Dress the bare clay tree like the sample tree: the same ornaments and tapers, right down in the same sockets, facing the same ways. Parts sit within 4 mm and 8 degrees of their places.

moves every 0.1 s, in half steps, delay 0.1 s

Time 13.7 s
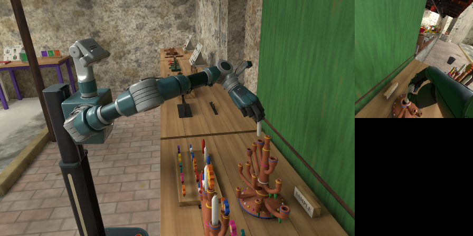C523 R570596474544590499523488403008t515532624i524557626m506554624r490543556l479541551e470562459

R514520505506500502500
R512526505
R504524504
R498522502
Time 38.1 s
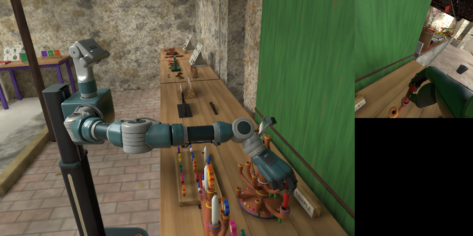C523 R576629412537593504540488409008t515533624i523558626m506555625r490543556l478542551e463586433

hold
hold
R496498504
hold
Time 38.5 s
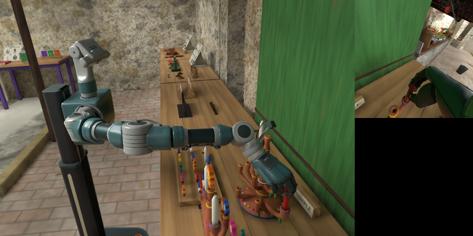C523 R576631412537593503540487409008t515533624i523558626m506555625r490543556l478542551e463587432

hold
R498504502
R498508502
R498512504
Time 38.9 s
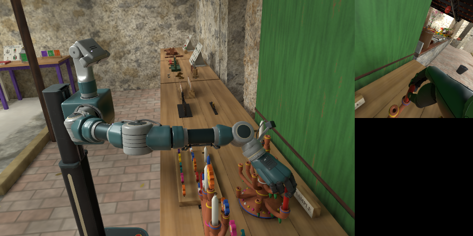C523 R576632412537593503540487409008t515533624i523558626m506555625r490543556l478542551e463588432

R496510504t501509497i499492497m500498499
Rt500503499i500497499m500499500
Rt500499500i500501500m500501500
Ri499502500m500502500
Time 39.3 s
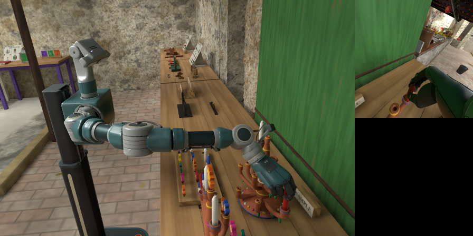C523 R576634412537593503540487409009t515532624i524558626m506555625r490543556l478542551e463588432

Rt501499500i499502500m500503500
Rt501498500i500502500m500503500
Rt500495500i500506500m500507500r500499501l500499501
Rt500493500i500508500m500511500r500500503l501498503
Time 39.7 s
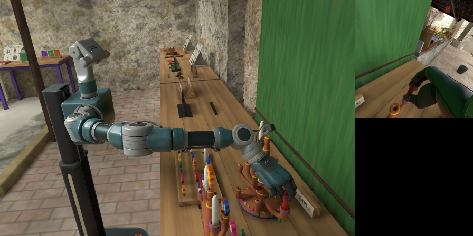C523 R576634412537593503540487409013t515531624i523561626m506558625r490543556l478542551e463588432

Rt500496500m500509500r500498505l501498505
Rr500499503l500500504
Rr500497504l500500502
Rr500498504l500500502
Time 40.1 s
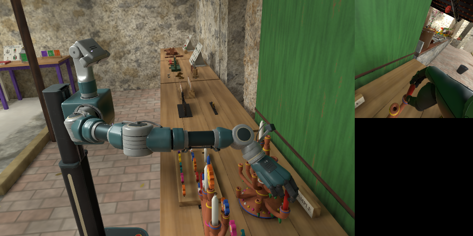C523 R576634412537593503540487409028t515525624i523568626m506568625r490541561l479539556e463588432

hold
Rr500500502l500500502
Rr500501502
Rl500500502
Rl501500501
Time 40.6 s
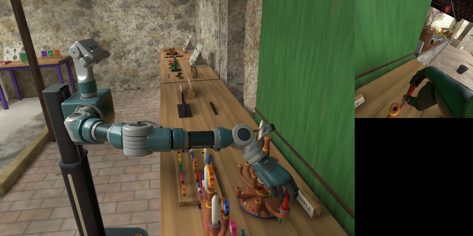C523 R576634412537593503540487409028t515525624i523569626m506569625r490540565l478539558e463588432

R496494502
R488478501
R478460501t500501500i500498500
R470452500t500505499i500496499m500498499r500500499
R462456501t500501500i500499500m500498500r499500500
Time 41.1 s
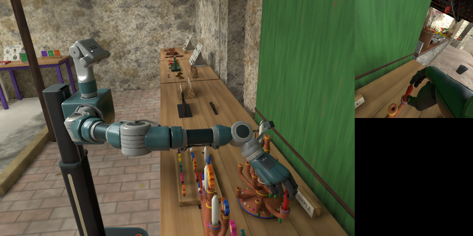C523 R574630412538593503540487409028t515525624i523568626m506569625r490540566l479540559e461586430

R445472506502504500500r500500501
R433490518502508498500
R435504536504518494500
R448512555507528492500
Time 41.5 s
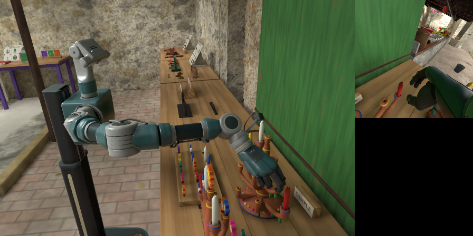C523 R564624413538592503537487408025t515527624i523567626m506567625r490540566l479539559e452583422

R461518576509534491500e506494506
R464522588509536491500r500500499e517492517
R462522594511536491500
R460522594513536491500
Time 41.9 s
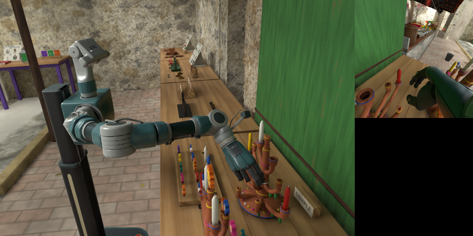C523 R555627426545589498515490402025t515527624i523567626m506567625r490540566l479539559e451581422

R460522596516536493500
R460522596516536495500
R462522596518536495500
R462522596518536497500
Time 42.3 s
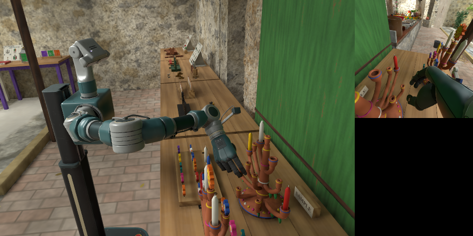C523 R547632445549587495489500401025t515527624i523567626m506567625r490540566l479539559e457582427

R464522594520534499500
R464522592522532503500e533498544
R464520590524532506500e529478548
R464518590524532506500e527474550
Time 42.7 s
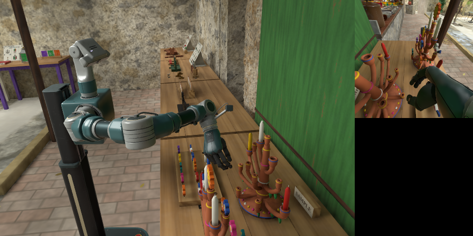C523 R539636463549587495466514407025t515527624i523567626m506567625r490540566l479539559e464583436

R466518586525530510500e523476548
R469516578525528514500e523492544
R471514574525528516500e521500540
R469518574525528516500e519498539
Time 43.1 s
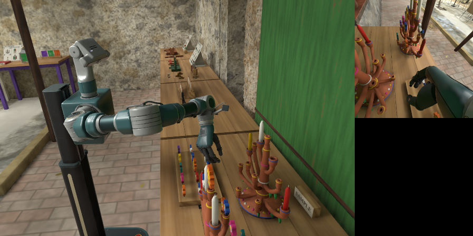C523 R532640481543590500445526420025t515527624i523567626m506567625r490540566l479539559e469578445

R471516574525528516500e518498537
R471514572523526518500e518514531
R473514570523524520500
R474516564522524524500
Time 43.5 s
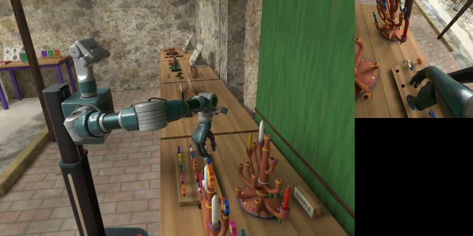C523 R526643496533594508427530438025t515527624i523567626m506567625r490540566l479539559e473579453

R474514562522524526500
R476514561520522523500
R476514563520522523500
R474516562520522525500
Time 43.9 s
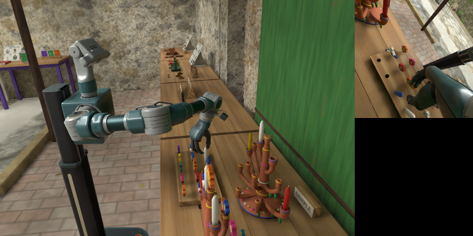C523 R521647509519597518413525456025t515527624i523567626m506567625r490540566l479539559e476585458

R476514561520522525500
R478514557518520527500
R478514557516520529500
R476516557516520531500
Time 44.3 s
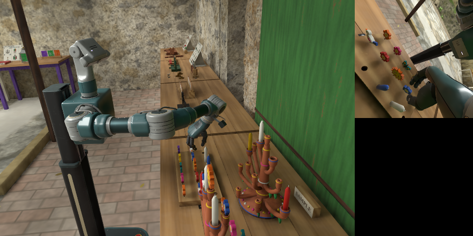C523 R515650522504596529404512473025t515527624i523567626m506567625r490540566l479539559e479592463

R478516555516520531500
R481516549514520529500
R483520545512518525500
R485524541513514521500
